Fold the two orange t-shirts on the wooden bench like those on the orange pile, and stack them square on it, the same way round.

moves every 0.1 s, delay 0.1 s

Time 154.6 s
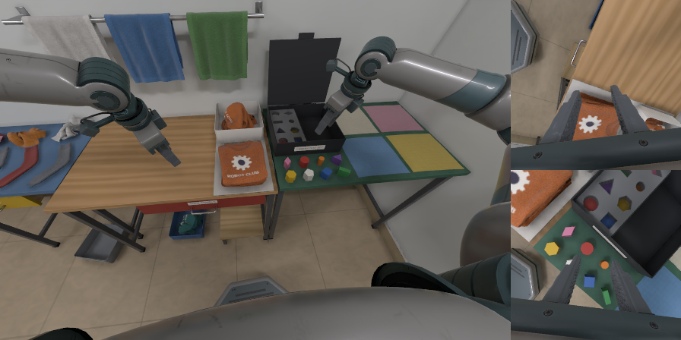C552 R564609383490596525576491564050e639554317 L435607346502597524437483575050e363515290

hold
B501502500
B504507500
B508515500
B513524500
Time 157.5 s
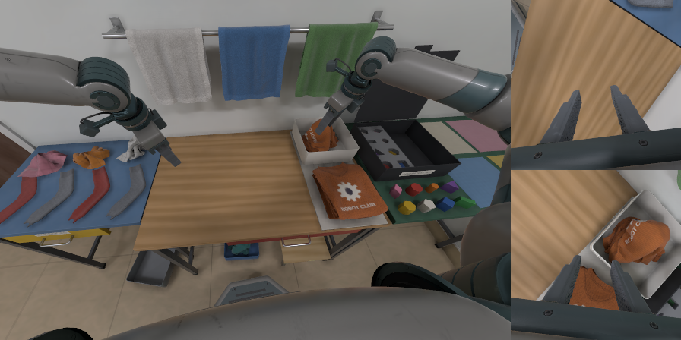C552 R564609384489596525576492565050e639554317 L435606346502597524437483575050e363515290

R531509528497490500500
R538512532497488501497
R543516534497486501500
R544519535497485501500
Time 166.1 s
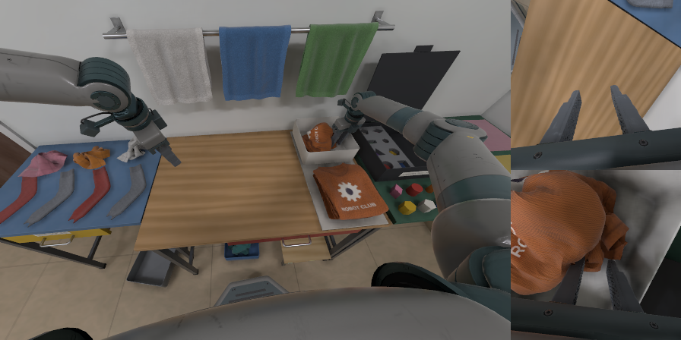C552 R604666421496599512594500535037e619577331 L436607346502597524437483575050e363515290

hold
hold
R500500499
R500500499500500500495
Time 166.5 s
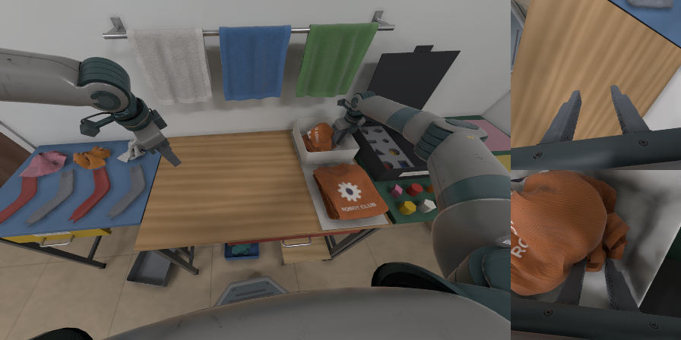C552 R604666421496599512594500534026e619577330 L436607346502597524437483575050e363515290

hold
R501501499500500500495
hold
R500500499500500499495
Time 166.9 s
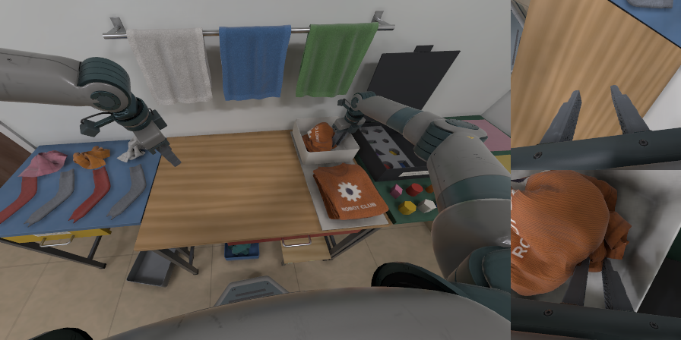C552 R604666421495599512594500534022e619578330 L436607346502597524437483575050e363515290

R500500499
R500500499500500499495
R500501499
R500501499500500500494
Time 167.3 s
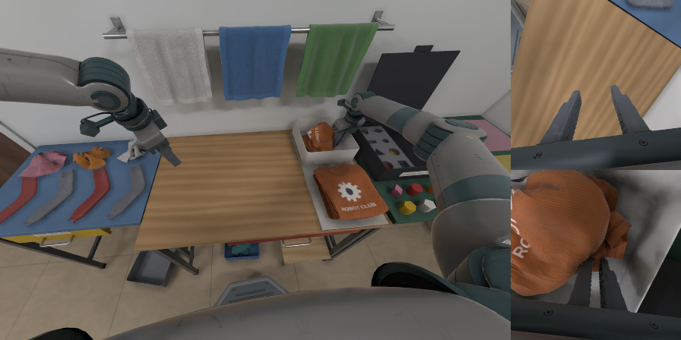C552 R604667421496599512594500534004e619577331 L436607346502597524437483575050e363515290

R500501499500500500494
hold
hold
hold
hold
hold
R500501499
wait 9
R500501499
hold
hold
hold
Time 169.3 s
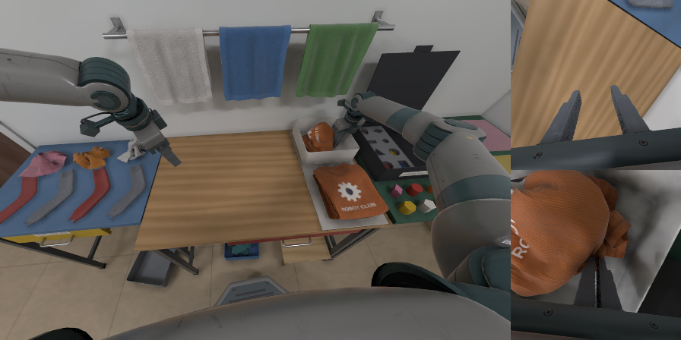C552 R604667421496599512594500534004e619578331 L436607346502597524437483575050e363515290

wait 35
R499493498
R499485498501500500500
R498477497502500500500
R498470497503500501500
R497465496503500501495
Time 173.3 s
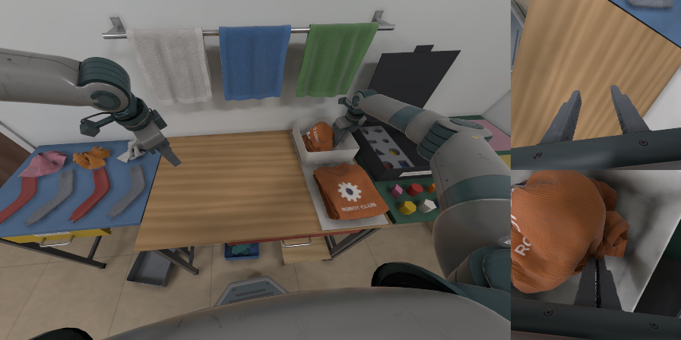C552 R604662420496599513594500534003e622575328 L436607346502597524437483575050e363515290

R496461496504500501500
R494459496504499501500
R494456495505499502500
R493454494506499503500e518480489
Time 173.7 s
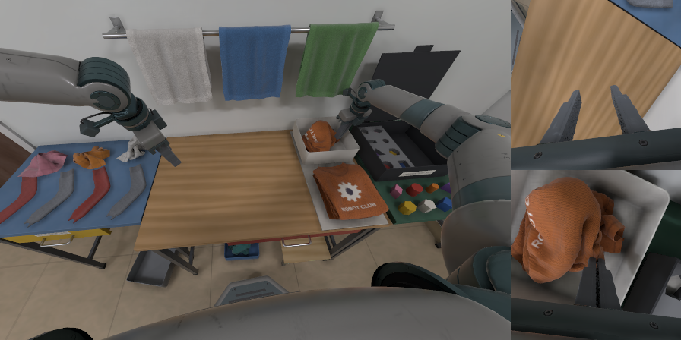C552 R602649419494598518594499534002e629570325 L436607346502597524437483575050e363515290

R493452494507499503500e519481486
R493451493508498504500e519481486
R492450492508498504500
R491449492509498504500
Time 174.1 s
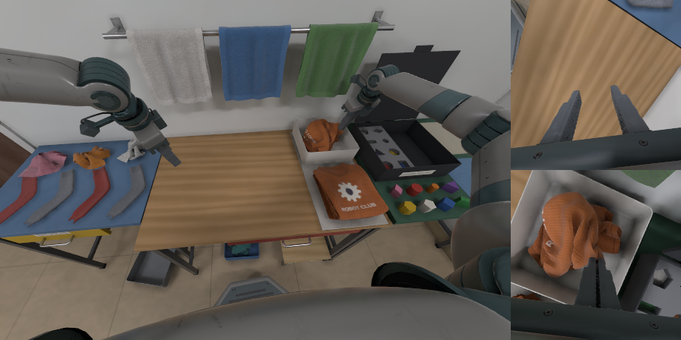C552 R600633418491596526593499536002e637563319 L435607346502597524437483575050e363515290

R490448492509498504500
R489448491509498504500
R489448491509498504500
R488449490508498504500
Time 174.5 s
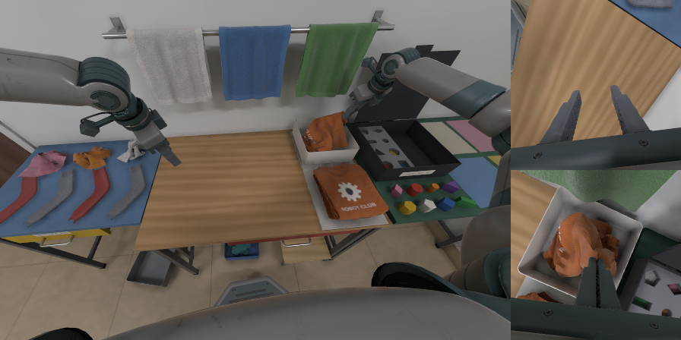C552 R597616415486592536593499538002e643558312 L435607346502597524437483575050e363515290

R489450490508498504500
R488452490508498504500
R488454490508498504500
R488456490508498504500
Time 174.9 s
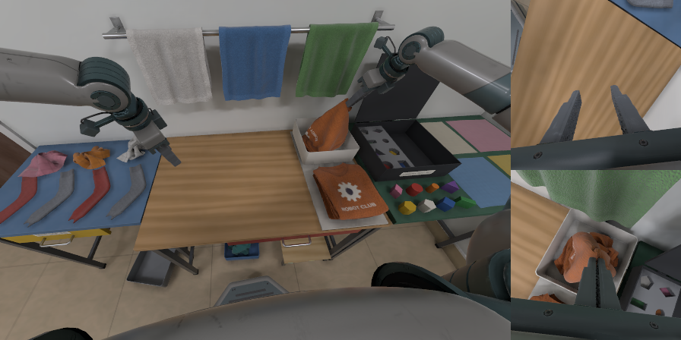C552 R593599412481587545592500540002e646555307 L435607346502597524437483575050e363515290

R489458490507498503500e506488493
R489462491507499503500
R490465492506499502500
R490470492505499502500
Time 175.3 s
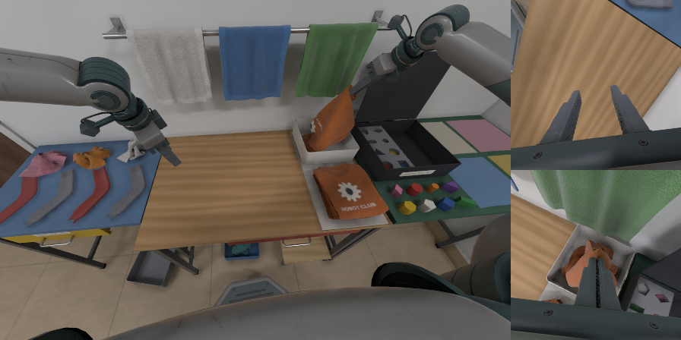C552 R589584409477582553591499541002e649551304 L435607346502597524437483575050e363515290

R492474493504499502500
R495483495503499502500
hold
hold
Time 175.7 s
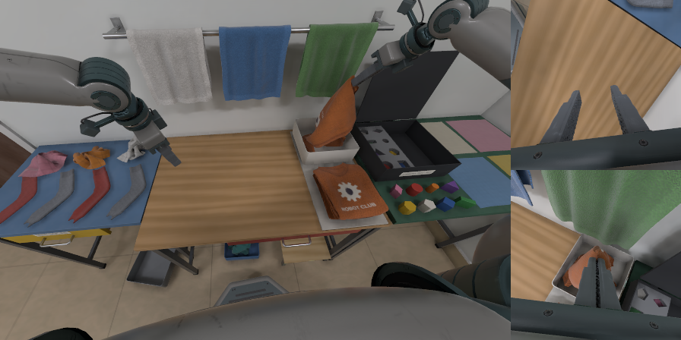C552 R588578408475579555591500542002e650550303 L435607346502597524437483575050e363515290

hold
hold
hold
R498498498
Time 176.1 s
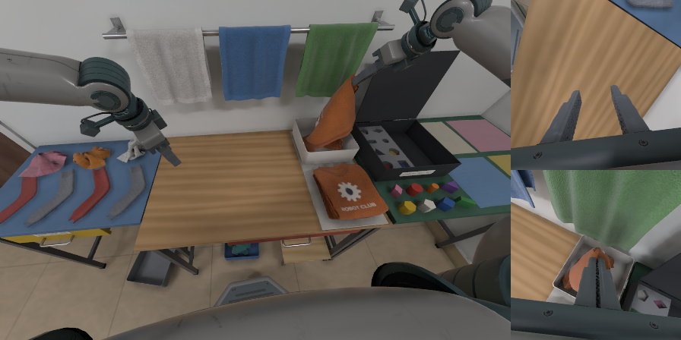C552 R588578408474579555591500542002e650550302 L435607346502597524437483575050e363515290

hold
R498499498
hold
hold
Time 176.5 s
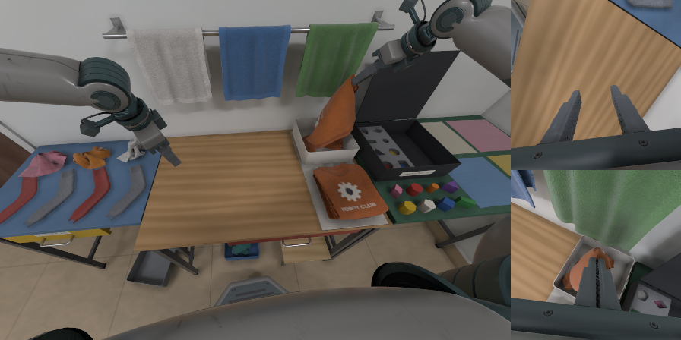C552 R587578408474579556591500542002e650550303 L435607346502597524437483575050e363515290

hold
hold
hold
hold
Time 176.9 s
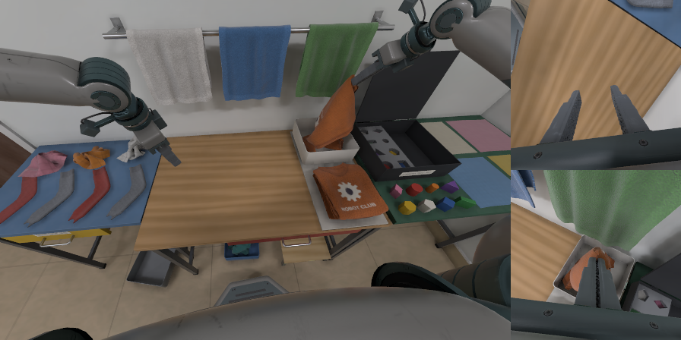C552 R587578408474579555591500542002e650550302 L435607346502597524437483575050e363515290

hold
hold
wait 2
R499490498501500500500
R499481498
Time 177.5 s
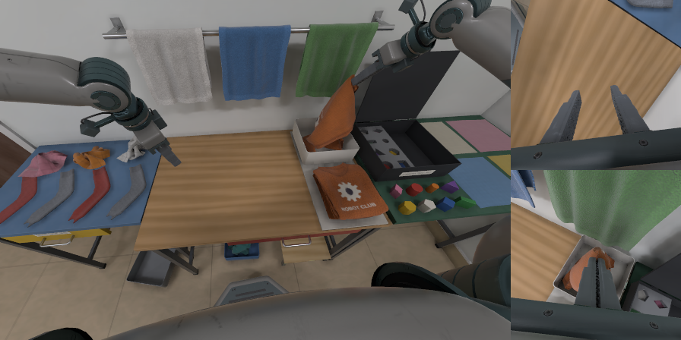C552 R587577408474579556591500542002e650550302 L435607346502597524437483575050e363515290

R499473498502499501500
R498471499503499501500
R499469499503499501500
R498467499503500502500
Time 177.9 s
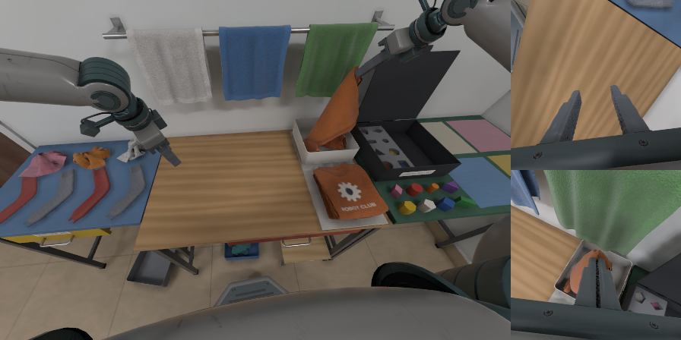C552 R587568408473577557590499543002e649548303 L435607346502597524437483575050e363515290

R498465498503500502500
R498464498503500502500
R498462498504499502500
R498462499504499502500e496489505
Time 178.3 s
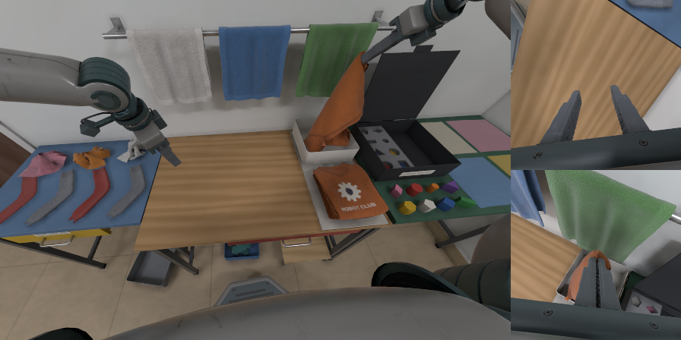C552 R587555408471574560590500544002e649545304 L435607346502597524437483575050e363515290

R497461498504499502500e495487506
R497460498504499502500
R497459498504499502500
R497458498504499502500
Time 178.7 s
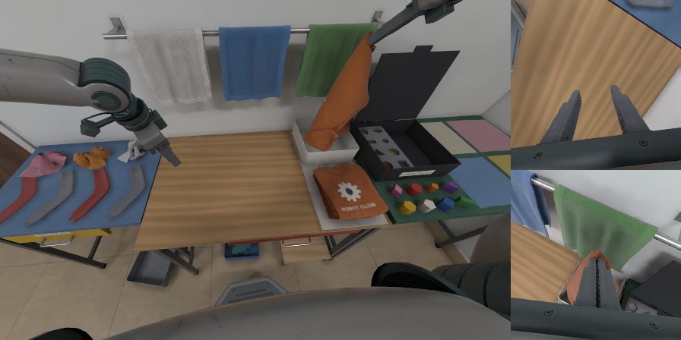C552 R586544407468571563590500545002e647541305 L435607346502597524437483575050e363515290

R496459498504499502500
R496459498505499502500
R495460498505499502500
R495459498505499502500
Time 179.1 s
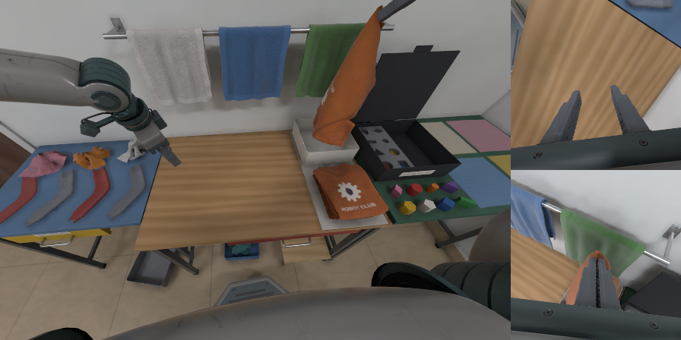C552 R586530407466567566589500546002e645538308 L435607346502597524437483575050e363515290

R495460497505499502500
R495461497505499502500e494486504
R494463497505499503500
R493464497505499503500
